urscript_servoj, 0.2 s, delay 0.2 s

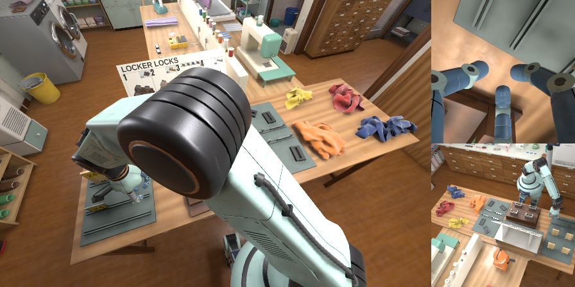R joints -58 36 93 -8 49 52, 269 452 126, -2 -2 -100, 98 19 -3, 25, tips 0 -26 146, 15 9 147, -15 8 146. Torso joints 280. Base. Camera 43 200 715, 55 -8 -83, -14 -99 0
servoj([-1.0070, 0.6234, 1.6309, -0.1377, 0.8522, 0.9058])
rq_move(210)
set_thumb([0.000, -0.026, 0.146])
set_index([0.015, 0.009, 0.147])
set_middle([-0.015, 0.008, 0.146])
set_torso([0.280])
set_base([0.000, 0.000, 0.0000])

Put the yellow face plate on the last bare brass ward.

servoj([-1.0989, 0.8458, 1.2424, -0.1318, 1.0166, 0.9784])
set_thumb([0.000, -0.026, 0.147])
set_index([0.016, 0.009, 0.146])
set_middle([-0.015, 0.009, 0.146])
